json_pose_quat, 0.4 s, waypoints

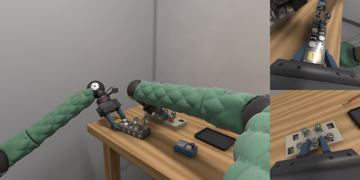R 897 258 43, 68 -19 -71, -26 -97 0, 33. L 730 377 20, 7 -75 -66, -100 -9 0, 60. Camera 199 -199 417, 71 65 -29, 67 -74 -1
{"right": {"position": [0.897, 0.258, 0.043], "rotation": [0.051, 0.916, -0.121, 0.380], "gripper": 0.033}, "left": {"position": [0.730, 0.377, 0.020], "rotation": [0.276, 0.673, -0.616, 0.304], "gripper": 0.060}}

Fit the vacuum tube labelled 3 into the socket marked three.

{"right": {"position": [0.898, 0.259, 0.047], "gripper": 0.000}, "left": {"position": [0.729, 0.375, 0.010], "rotation": [0.275, 0.674, -0.617, 0.300], "gripper": 0.050}}
